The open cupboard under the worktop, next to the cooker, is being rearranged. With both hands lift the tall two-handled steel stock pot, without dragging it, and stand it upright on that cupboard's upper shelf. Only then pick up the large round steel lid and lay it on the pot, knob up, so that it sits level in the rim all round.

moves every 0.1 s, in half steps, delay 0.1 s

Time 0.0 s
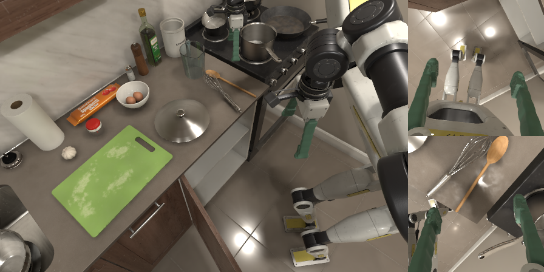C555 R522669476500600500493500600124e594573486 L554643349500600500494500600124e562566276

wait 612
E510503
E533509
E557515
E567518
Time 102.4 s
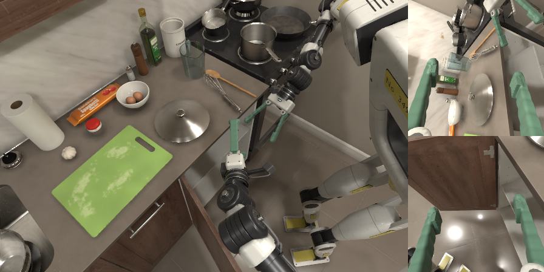C555 R544714401439558446437506578124e628644508 L519673368509528595523593470124e559661237

R500526491491518500500 L493530492498478471500
R498528492491518500500 L495530491498478471500
R493530492494518501500 L495530491498478471500
R490532494494520501500 L495530491499478473500
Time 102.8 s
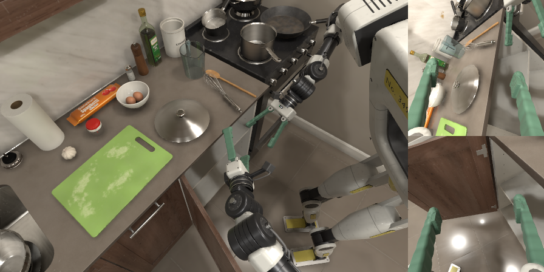C555 R544720400432555451448512585124e638656501 L518679366499529596548584475124e565668235

R484532495495520503500 L497528490499478473500
R479532496497520504500 L499528489499478470500
R477532497497520504500 L497528490500478472500
R477530499497520504500 L497530490499478473500
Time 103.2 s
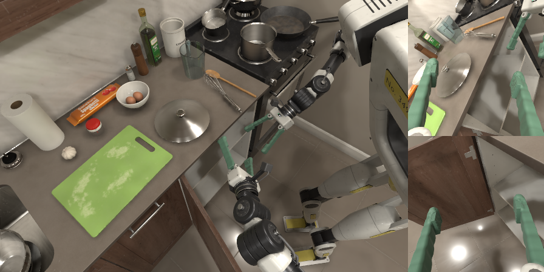C555 R540727399424552460461513591124e647670489 L517686364490531595568571484124e571673234

R475528500500520504500 L499530489499476473500
R472530500502520503500 L499530487500476472500
R474530499502520503500 L501528486500476472500
R475526500504520503500 L498528485499476473500
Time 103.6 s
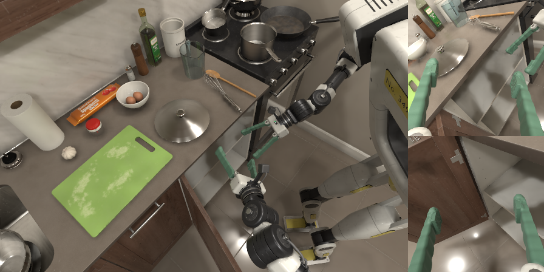C555 R534734399418549472475513596124e652681475 L517692362480534592584555498124e578678233

R476526502504520503500 L501530486500476475500
R476526502504520503500 L501530486501476474500
R479524503505520502500 L502528483501476474500
R480522502505520502500 L502526483501476474500
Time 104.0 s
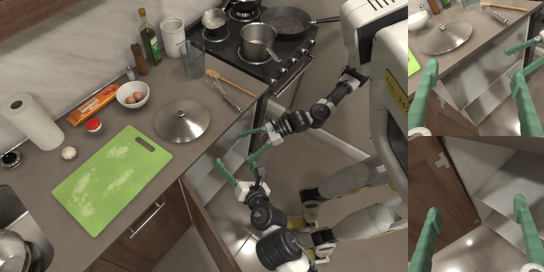C555 R529740399414548486489510599124e655690460 L517699358471539587592537514124e584683232

R480520502504520500500 L502528483501476474500
R483520503506520499500 L505528484501476474500
R486520503506520499500 L505528481501474474500
R487518501508520498500 L504528482502474476500
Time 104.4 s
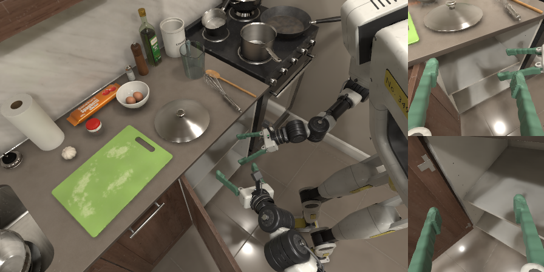C555 R525744399413549501504506600124e655697444 L518705354464545582593517532124e590686232

R489516501508518498500 L505526481502474476500
R492516502507518496500 L505524481503476477500
R494510501 L503514489502486487500
R497502499502504499500 L501506497500494496500
